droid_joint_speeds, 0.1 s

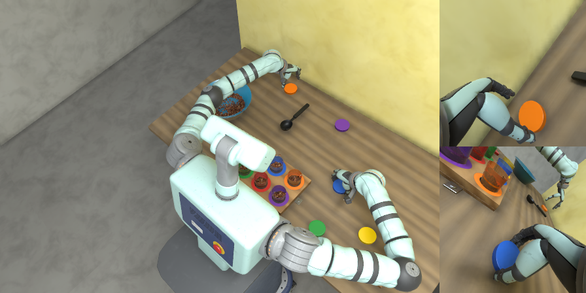R joints 49 66 -45 116 101 -64 -1, 454 -164 14, -1 0 -100, 33 94 0, 55, tips 13 5 105, 18 72 105, 3 73 105. L joints 73 47 -44 56 82 -68 28, 719 285 57, 0 0 -100, -98 19 0, 72, tips 12 4 104, 17 -79 107, 4 -83 105. Torso joints 193. Base. Camera -184 -394 1292, 31 46 -83, 70 -70 -13

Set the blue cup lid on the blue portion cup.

[0.11, 0.08, 0.02, 0.12, 0.09, -0.07, 0.15, 0.51, 0.000, 0.000, 0.000, 0.000, 0.000, 0.000, 0.000, -0.009, 0.000, 0.00, 0.00, 0.00, 0.01, 0.00, 0.00, 0.00, 0.10, 0.000, 0.000, 0.000, 0.000, 0.000, 0.000, 0.000, 0.000, 0.000, 0.000, 0.000, 0.000, 0.00]
